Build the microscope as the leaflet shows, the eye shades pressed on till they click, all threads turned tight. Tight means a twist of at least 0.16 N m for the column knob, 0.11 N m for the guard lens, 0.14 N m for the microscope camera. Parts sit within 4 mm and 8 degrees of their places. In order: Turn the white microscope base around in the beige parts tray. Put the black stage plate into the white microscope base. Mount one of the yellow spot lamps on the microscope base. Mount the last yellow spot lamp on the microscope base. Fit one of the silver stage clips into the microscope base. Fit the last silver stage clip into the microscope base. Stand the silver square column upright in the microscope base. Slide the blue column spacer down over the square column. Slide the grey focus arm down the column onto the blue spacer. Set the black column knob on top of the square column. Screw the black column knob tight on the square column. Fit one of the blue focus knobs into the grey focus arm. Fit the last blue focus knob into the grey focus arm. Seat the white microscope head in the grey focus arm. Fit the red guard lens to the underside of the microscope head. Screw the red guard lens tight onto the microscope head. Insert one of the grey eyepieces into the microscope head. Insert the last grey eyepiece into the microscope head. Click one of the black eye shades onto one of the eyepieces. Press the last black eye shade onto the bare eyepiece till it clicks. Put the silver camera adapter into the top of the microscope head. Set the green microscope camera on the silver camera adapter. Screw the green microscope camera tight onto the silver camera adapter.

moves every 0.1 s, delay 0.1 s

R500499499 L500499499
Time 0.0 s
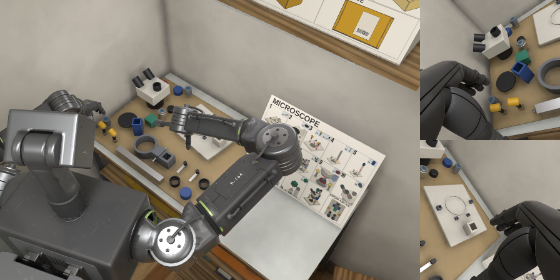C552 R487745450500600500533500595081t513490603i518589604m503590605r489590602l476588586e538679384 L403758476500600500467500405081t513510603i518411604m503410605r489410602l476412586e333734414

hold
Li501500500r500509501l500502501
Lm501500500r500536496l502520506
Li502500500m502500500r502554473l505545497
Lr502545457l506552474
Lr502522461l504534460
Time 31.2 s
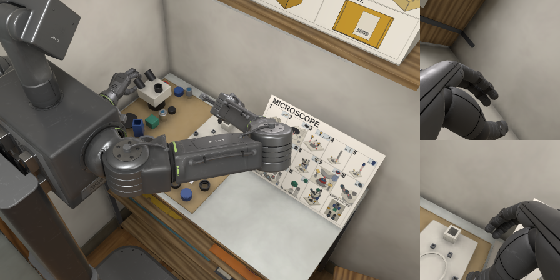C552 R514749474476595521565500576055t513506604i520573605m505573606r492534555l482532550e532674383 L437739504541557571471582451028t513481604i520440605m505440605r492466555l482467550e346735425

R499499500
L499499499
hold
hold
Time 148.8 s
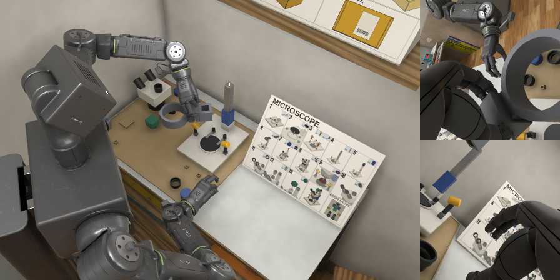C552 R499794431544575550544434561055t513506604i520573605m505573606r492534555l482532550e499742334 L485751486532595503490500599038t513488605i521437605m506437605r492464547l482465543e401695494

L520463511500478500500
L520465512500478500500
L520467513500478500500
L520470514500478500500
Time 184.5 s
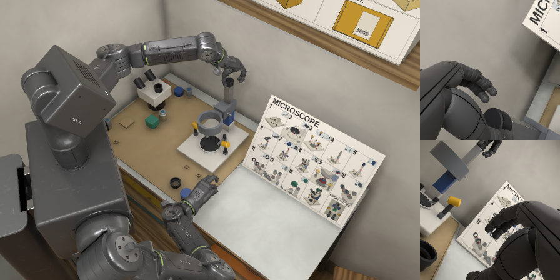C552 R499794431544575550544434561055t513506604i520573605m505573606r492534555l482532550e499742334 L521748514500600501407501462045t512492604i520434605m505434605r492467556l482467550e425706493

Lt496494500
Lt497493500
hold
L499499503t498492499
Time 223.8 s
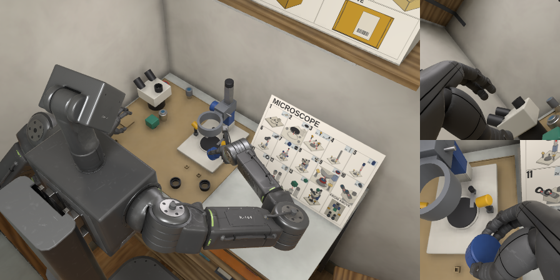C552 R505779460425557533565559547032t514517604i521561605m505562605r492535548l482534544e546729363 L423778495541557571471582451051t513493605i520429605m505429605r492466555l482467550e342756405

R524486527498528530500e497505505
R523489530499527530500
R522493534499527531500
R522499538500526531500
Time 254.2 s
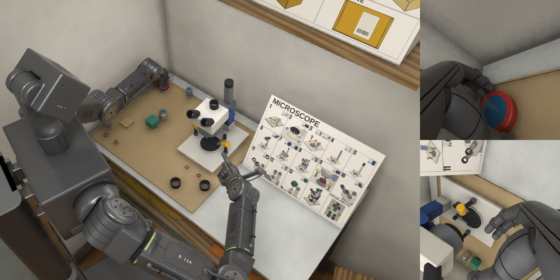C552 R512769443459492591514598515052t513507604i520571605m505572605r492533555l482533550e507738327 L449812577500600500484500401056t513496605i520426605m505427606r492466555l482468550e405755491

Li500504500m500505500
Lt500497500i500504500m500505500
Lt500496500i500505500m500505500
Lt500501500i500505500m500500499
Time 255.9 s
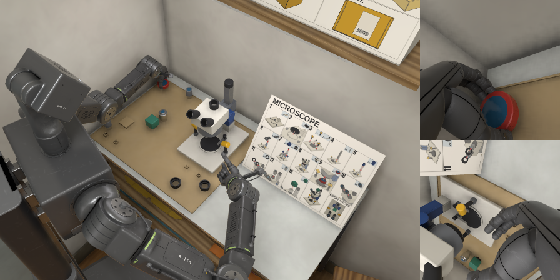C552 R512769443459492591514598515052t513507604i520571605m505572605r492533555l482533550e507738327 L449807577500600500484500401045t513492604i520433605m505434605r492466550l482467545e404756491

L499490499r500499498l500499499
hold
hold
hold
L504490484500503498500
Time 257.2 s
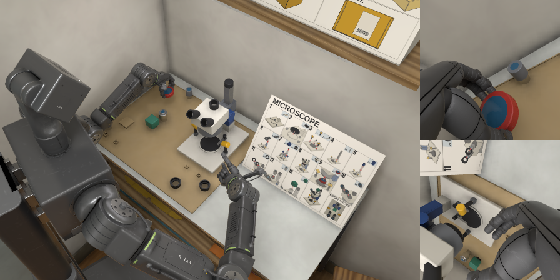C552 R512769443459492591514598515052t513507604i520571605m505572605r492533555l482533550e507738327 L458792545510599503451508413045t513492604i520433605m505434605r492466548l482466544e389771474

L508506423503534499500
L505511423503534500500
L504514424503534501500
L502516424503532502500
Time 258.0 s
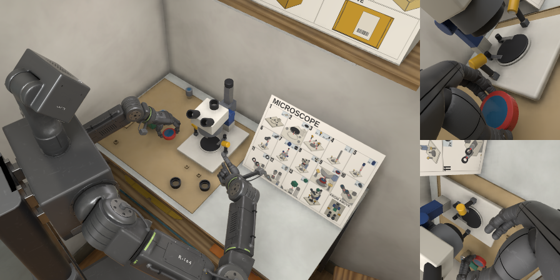C552 R512769443459492591514598515052t513507604i520571605m505572605r492533555l482533550e507738327 L461799493510599503405510470045t513492604i520433605m505434605r492466548l482466544e367775459

L497512431500519506500
L497508442499514506500
L498505455499510505500
L499502473499506503500
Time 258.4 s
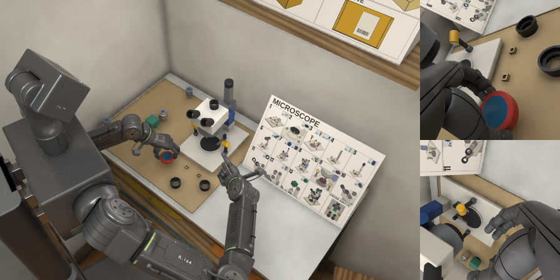C552 R512769443459492591514598515052t513507604i520571605m505572605r492533555l482533550e507738327 L460803470503600503400503493045t513492604i520433605m505434605r492466548l482466544e363775455

hold
hold
hold
hold
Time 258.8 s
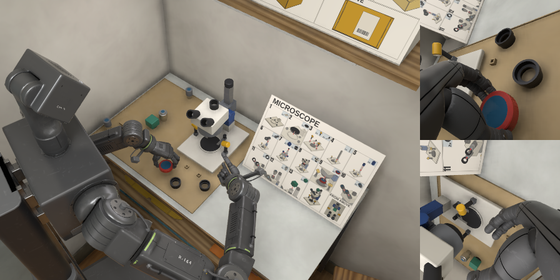C552 R512769443459492591514598515052t513507604i520571605m505572605r492533555l482533550e507738327 L459804463501600502400501498045t513492604i520433605m505434605r492466548l482466544e364776453

hold
hold
L499500499
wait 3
L499500500
L498502500
L498504500
L498505500
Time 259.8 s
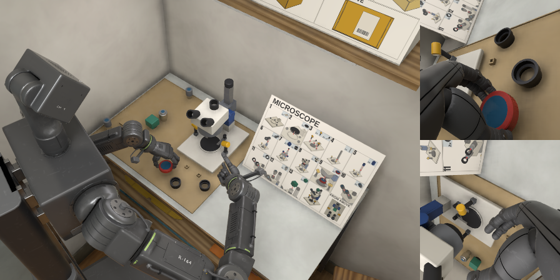C552 R512769442459492591514598515052t513507604i520571605m505572605r492533555l482533550e507738327 L459804463501600502400501498045t513492604i520433605m505434605r492466548l482466544e364776453

L499506500
L499506500
L499506500
L499506500
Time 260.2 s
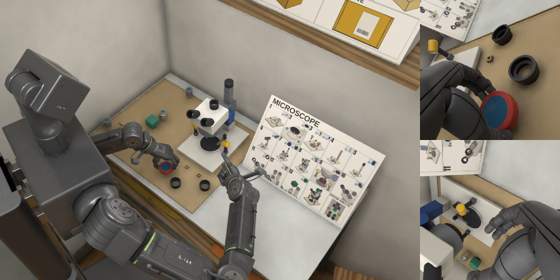C552 R512769442459492591514598515052t513507604i520571605m505572605r492533555l482533550e507738327 L459807463500600502400500498045t513492604i520433605m505434605r492466548l482466544e363776453

L499506500
L499506500
L499506500
L499506500
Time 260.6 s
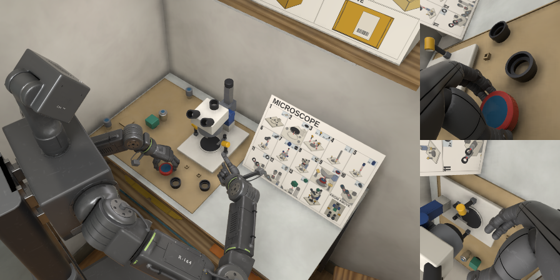C552 R512769443459492591514598515052t513507604i520571605m505572605r492533555l482533550e507738327 L459809463500600502400500498045t513492604i520433605m505434605r492466548l482466544e363776452

L499506500
L499506500
L499506499
hold
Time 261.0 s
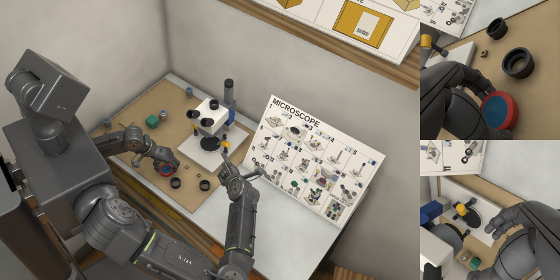C552 R512769443459492591514598515052t513507604i520571605m505572605r492533555l482533550e507738327 L459811463500600502400500498045t513492604i520433605m505434605r492466548l482466544e362776452

hold
L499501500
hold
hold
L499499500
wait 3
Lt500490500i500504500m500506499r500499500
Lt500498500i500501500m500501500r500499500
Lt500501500i500499500m500499500r500501500
Lt500501500i500498500m500498500r500501500
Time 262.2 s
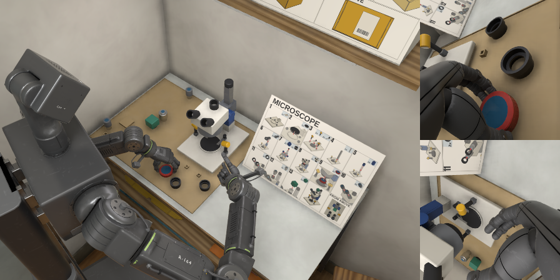C552 R512769442459492591514598515052t513507604i520571605m505572605r492533555l482533550e507738327 L459811463501600502400501498048t513494604i520432605m505433605r492466548l482466544e362776452

Lt500502500i500498500m500498500
Lt500502500i500497500m500497500
Lt500506500i500493500m500492500r500500502l500500501
Lt500503500r500500503l500501503
Lr500501503
Li500498500r500500505l501502503
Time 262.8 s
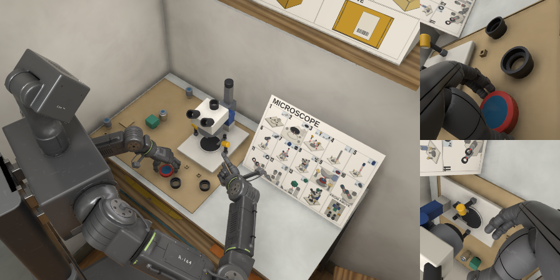C552 R512769442459492591514598515052t513507604i520571605m505572605r492533555l482533550e507738327 L459812463500600502400501498060t512498605i520426605m505426605r492466549l482466545e362776452

R496500501501498498500t500496500i500504500m500504500 L499496499l501501503
R490502506505492492500t500494500i500507500m500506500 L499485499
R484505510509485486500i500506500 L502471500498501498500r500500502
R480507513513479480500 L509457503492504492500l500500501
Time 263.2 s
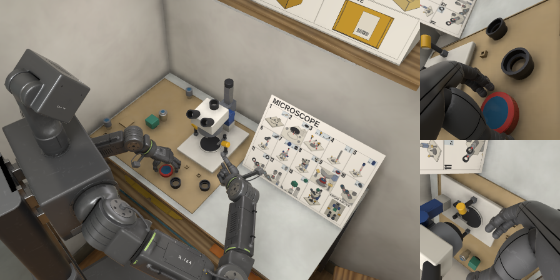C552 R511769443456492590516597517058t513504604i520574605m505575605r492533555l482533550e507739328 L459810463501600502400501498061t512498604i520424605m505424605r492466554l482468549e362776452

R479508514515475477500 L515447507485506485500l500500501
R479508514516474476500 L518442512480506478500e505495523
R479508513516473475500 L517441518478504472500e500495516
R480507511516474475500 L512447524479499468500
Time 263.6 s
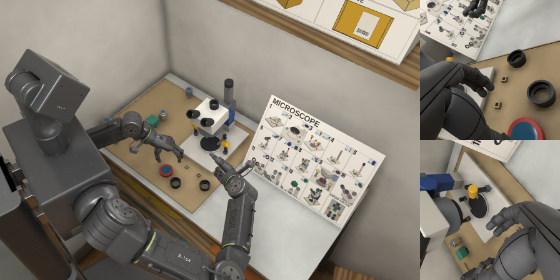C552 R503772447432493573532587538064t513501604i520578605m505577605r492533555l482533550e504745334 L464794464514598488401514502061t512498604i520424605m505424605r492466555l482468550e364775459

R480507510516474475500 L505456531483493466500
R481507510516474475500 L496468537489487465500
R481507510516473475500 L489480541497481467500e479501468
R481507509516473475500 L482493542506477471500e480501459
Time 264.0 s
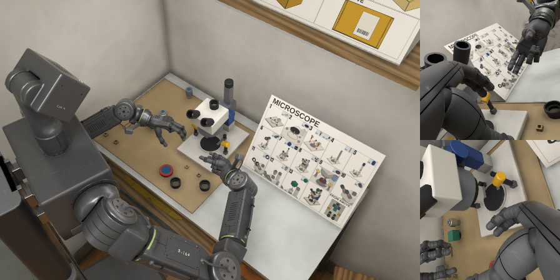C552 R496775450412505548539566564064t513501604i520578605m505577605r492533555l482533550e502750342 L468777473550581470414550492061t512498604i520424605m505424605r492466555l482468550e360773459

R481507509516473475500 L478502539514475476500e484502455
R481508508516474475500 L477507533520476483500e488500458
R481508508515474475500 L479509526522479489500e490498468
R480508508515474475500 L484508518520483494500e493497477
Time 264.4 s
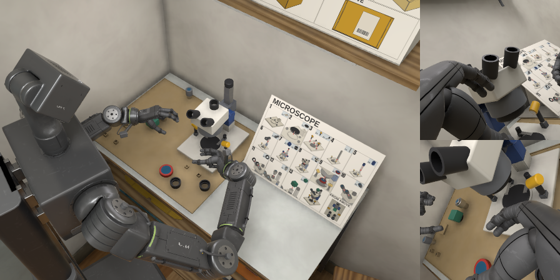C552 R490778453406526521530541586064t513501604i520578605m505577605r492533555l482533550e502752352 L463775487577563495437575480061t512498604i520424605m505424605r492466555l482468550e354774445

R480508508515473475500 L489507511515488497500
R480509508516473475500
R479509507516473475500 L497502501
R478510506516473475500
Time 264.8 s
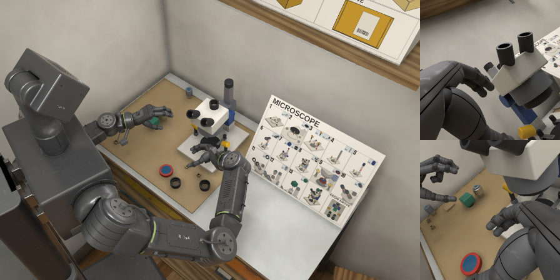C552 R483782455414551499510518598064t513501604i520578605m505577605r492533555l482533550e501752361 L459777493580557519445582485061t512498604i520424605m505424605r492466555l482468550e352773438

R477510506516473475500
R477512506515473476500
R477512506515474476500e499496518 L499499499
R476514506515474476500
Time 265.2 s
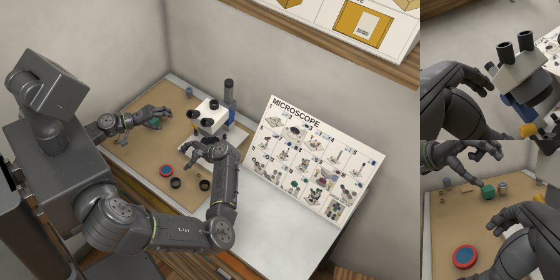C552 R477787457436576486480501598064t513501604i520578605m505577605r492533555l482533550e500751367 L458777493579557520445582486061t512498604i520424605m505424605r492466555l482468550e352773437

R475515505516474475500
R473517505516473475500
R472518505516473476500
R472520506515474477500
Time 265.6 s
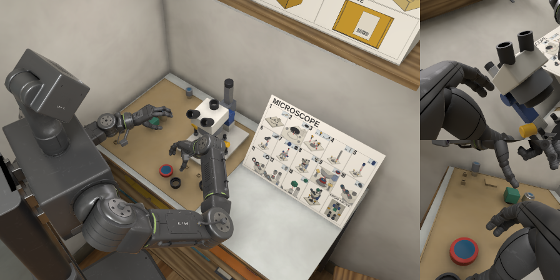C552 R469793460466593486450495587064t513501604i520578605m505577605r492533555l482533550e499751373 L458777493579557520445582485061t512498604i520424605m505424605r492466555l482468550e352773438

R473521505514477479500
R477519505511481483500
R482515503508486488500
R489508502505492493500
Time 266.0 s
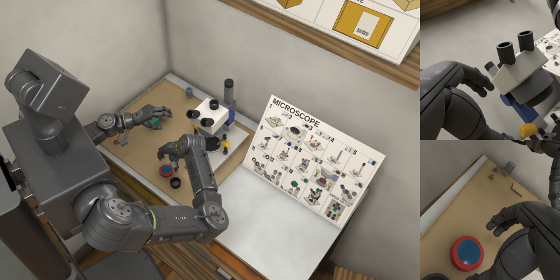C552 R461801462494600496427498568064t513501604i520578605m505577605r492533555l482533550e496752378 L458777493579557520445582485061t512498604i520424605m505424605r492466555l482468550e352773438

hold
hold
hold
hold
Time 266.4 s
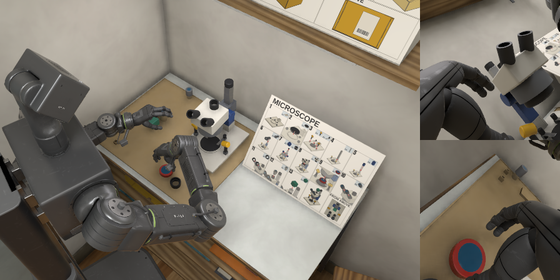C552 R459803463500600500422500563064t513501604i520578605m505577605r492533555l482533550e495752379 L458777493579557520445582485061t512498604i520424605m505424605r492466555l482468550e352773438

hold
hold
L500499498
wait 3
R500511498
R500521497
R499526497 L500499499
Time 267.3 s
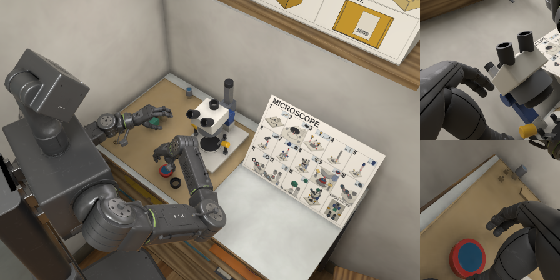C552 R459803463500600500422500563064t513501604i520578605m505577605r492533555l482533550e495753379 L458777493579557520445582485061t512498604i520424605m505424605r492466555l482468550e352773437

R499521498500501499500
R499513498
R500505499
R500501499500500500500
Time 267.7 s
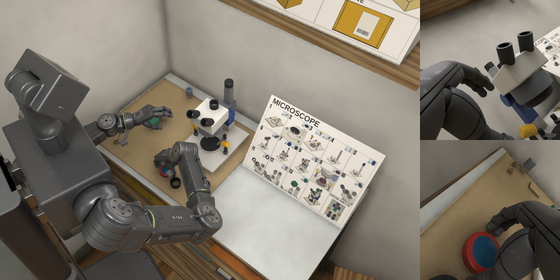C552 R458811463500600500422500563064t513501604i520578605m505577605r492533555l482533550e492755379 L459777493579557520445582485061t512498604i520424605m505424605r492466555l482468550e352773438

Rt500504500i500496500m500497500
Rt500506500i500494500m500495500
Ri500494500
Rt500505500i500494500m500495500
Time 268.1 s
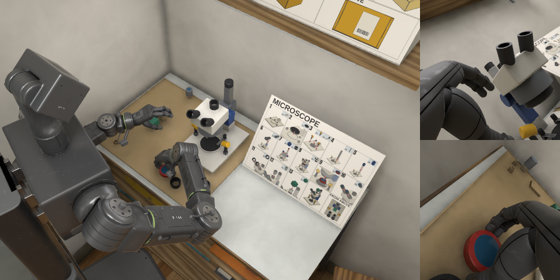C552 R458812463500600499422501563056t513505604i520573605m505574605r492533555l482533550e492755379 L459777493579557520445582485061t512498604i520424605m505424605r492466555l482468550e352773438

Rt500505500i500494500m500495500
Rt500505500i500495500m500495500
Rt500499500i500499500m500495500
Rt500501500m500499500
Rt500507500i500497500m500498499
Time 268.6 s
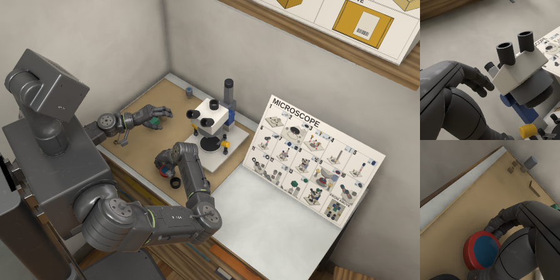C552 R458812463500600500422501563049t513507604i520569605m505569606r492533555l482533550e492755379 L459777493579557520445582485061t512498604i520424605m505424605r492466555l482468550e352773438

Rt501515499i500494500m500496499r500500498l500500498
Rt501517498i499492499m500493498
Rr500500497
R500498499t501516498i499491499m500491498l500500498
R500494499m500492499r500500498
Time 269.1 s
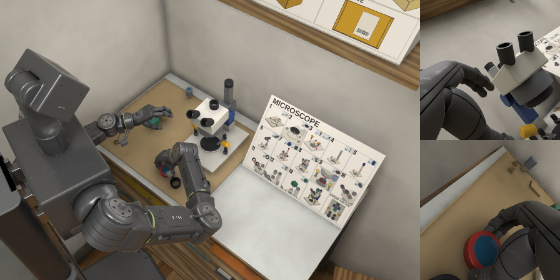C552 R458812463500600499422501563046t513510604i520568605m505569605r492533553l482533548e492755379 L459777493579557520445582485061t512498604i520424605m505424605r492466555l482468550e352773438

R500488499r500500498l501500498
R500481499r500500498l501501498
R500477499
R500482499r500500498l500500498
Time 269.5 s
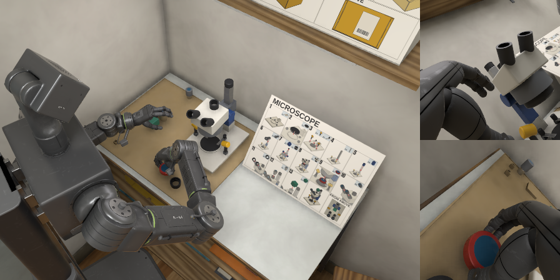C552 R459807463500600500422501563046t513510604i520568605m505568605r492533550l483534545e493755378 L459777493579557520445582485061t512498604i520424605m505424605r492466555l482468550e352773438

R499490499
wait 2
Rr499501499l500501499
R500497499
R500488499e505493502
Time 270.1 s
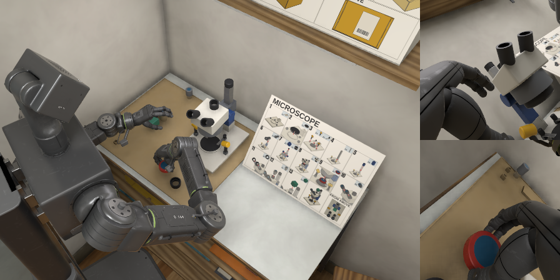C552 R459804463500600500422501563046t513510604i520568605m505568605r492533549l482534544e495753378 L459777493579557520445582485061t512498604i520424605m505424605r492466555l482468550e352773438

R500478499
R499472499r500501499l500501499
R499474499
R500482499
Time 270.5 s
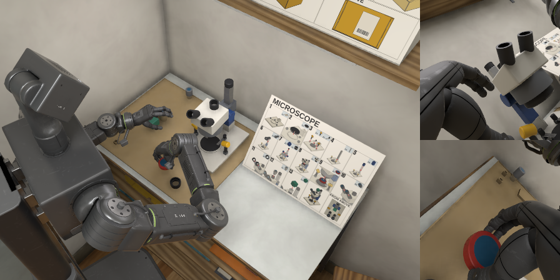C552 R459798463500600500422500563046t513510604i520568605m505568605r491534548l482535543e497751379 L459777493579557520445582485061t512498604i520424605m505424605r492466555l482468550e352773437

hold
Rr500501500
hold
hold
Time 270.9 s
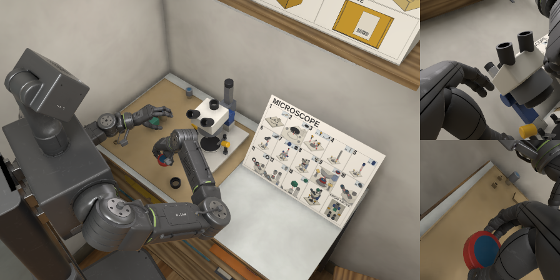C552 R459794463500600499422501563046t513510604i520568605m505568605r492535547l482535542e498749379 L459777493579557520445582485061t512498604i520424605m505424605r492466555l482468550e352773437

B500497502
B499488507
B499475516
B498461524
B498450530
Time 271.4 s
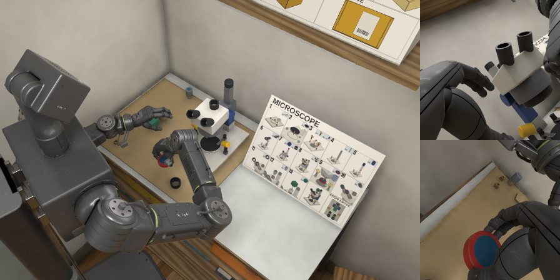C552 R459794461501600499421501561046t513510604i520568605m505568605r492536547l482535542e501749377 L458777491579557521445582484061t512498604i520424605m505424605r492466555l482468550e354773432

B497441535
B498436539
B498434541
B498436540
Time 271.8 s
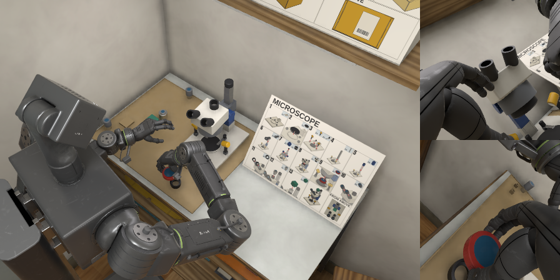C552 R465794446500600500415500553046t513510604i520568605m505568605r492536547l482535542e514749367 L461777476577557529447582479061t512498604i520424605m505424605r492466555l482468550e362773408

B498440537
B498447533
B498457527
B498469519
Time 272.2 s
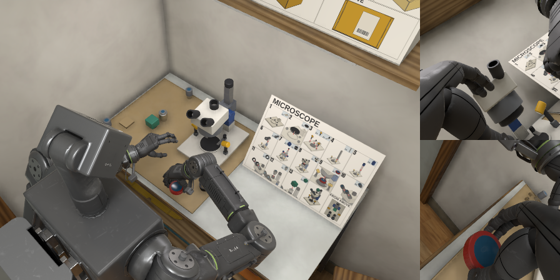C552 R472794432500600500410500544046t513510604i520568605m505568605r492536547l482535542e528749359 L465777461573557537449582474061t512498604i520424605m505424605r492466555l482468550e373773384

B499482511
hold
hold
hold
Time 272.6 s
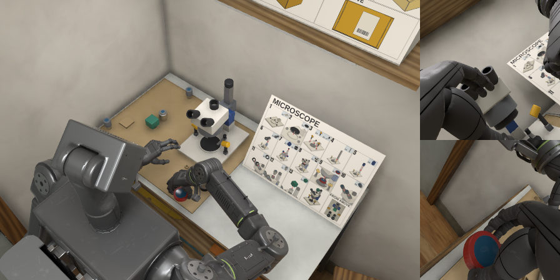C552 R475794427500600500409500540046t513510604i520568605m505568605r492536547l482535542e534749357 L467777456571557540450582472061t512498604i520424605m505424605r492466555l482468550e378773375

hold
hold
hold
hold
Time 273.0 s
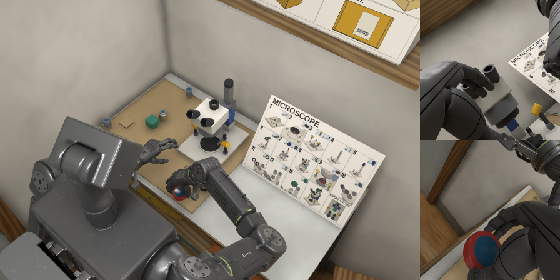C552 R474794427500600500409501541046t513510604i520568605m505568605r492536547l482535542e534749357 L466777457572557540450582471061t512498604i520424605m505424605r492466555l482468550e378773375

hold
R504486509500507500500 L500503496491501497500t500502500i500498500m500498500
R509473518500514500500 L500507493482503495500
R512466523501517500500 L500509491472504492500i500498500m500498500
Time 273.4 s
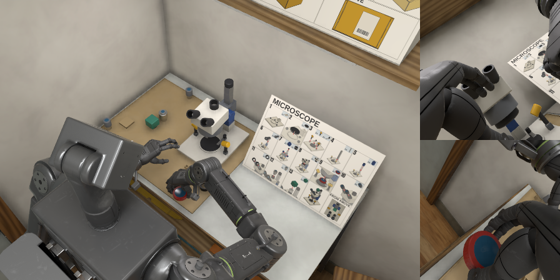C552 R474793428500600499409501542046t513510604i520568605m505568605r492536547l482535542e534749357 L466777456572558539451582470062t512498604i520424605m505424605r492466555l482468550e378773375

R511470520501515500500 L499509491467504491500
R507480513501510500500 L498508491464504490500
L497507491464504490500
R501496501 L497506491464504489500
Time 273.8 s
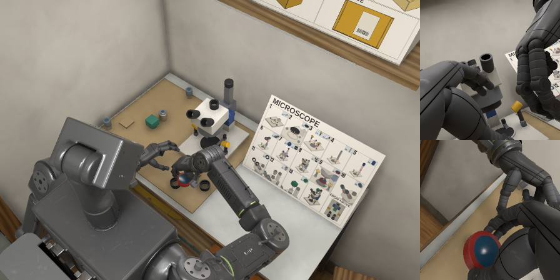C552 R478783435500600500418500557046t513510604i520568605m505568605r492536547l482535542e535745360 L466781453579560514456571444065t512500604i520422605m505422605r492466555l482468550e373771379

R500498499 L498505491464504490500
L498505491463504489500
L498505490463504490500
L498504490463503489500
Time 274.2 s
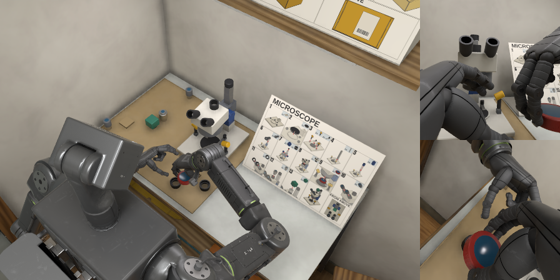C552 R478782436500600500419500559046t513510604i520568605m505568605r492536547l482535542e535745360 L466783449586549485460546421065t512500604i520422605m505422605r492466555l482468550e369769382

L498503489464503490500
L499503488465503490500
L500503488467503490500
L502503489472502491500
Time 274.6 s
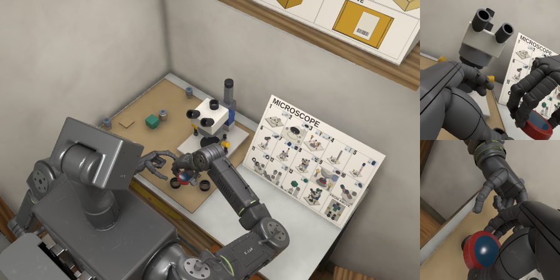C552 R478782436500600500419500559046t513510604i520568605m505568605r492536547l482535542e535745360 L465783445590527465461513409065t512500604i520422605m505422605r492466555l482468550e367768384

L502502490479501493500
L502500493487501496500
hold
hold
